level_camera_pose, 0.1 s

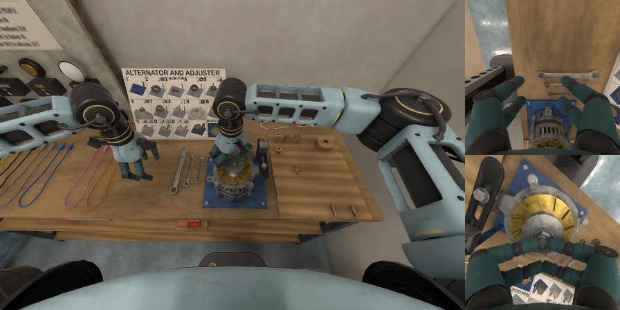R -5 427 290, -1 100 1, -83 0 -56, 9, tips 19 -12 108, 19 13 108, -19 5 107, -19 -5 108. L -258 416 253, 0 100 0, 1 0 100, 55, tips 19 35 132, 19 -36 131, -19 -35 131, -19 35 131. Base. Head 0 54. Camera 580, 0 81 58, 100 0 0
R499607322499600501417500444009t500500500i500500500m500500500r500500500 L435604313500600500501500600055t500500500i500500500m500500500r500500500 B500500500 E500500

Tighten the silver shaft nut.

R500607323499600502405500467000t500505497i500491494m500493495r500508494 L435604313500600501501499600055t500501500
